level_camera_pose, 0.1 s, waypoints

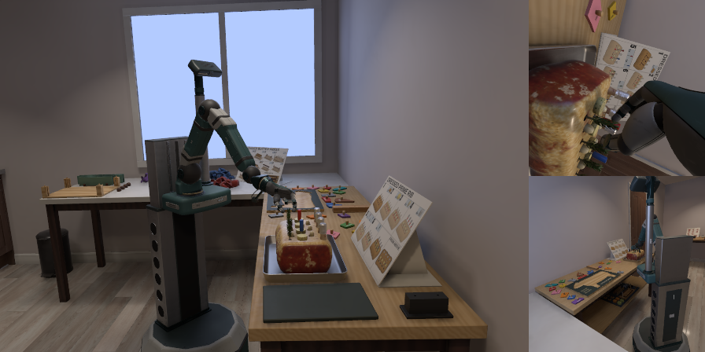R 76 395 1379, 14 47 -87, 99 0 15, 13, tips 15 27 125, 15 67 126, 7 43 69. Base. Camera 559, -1 19 98, 100 3 0
R519599595514547413599500515013t500500500i500500500m500500500 B500500500

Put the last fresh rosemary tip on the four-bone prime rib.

R519597595514547413599500516013t500498500i500502500m500500504 B500500501
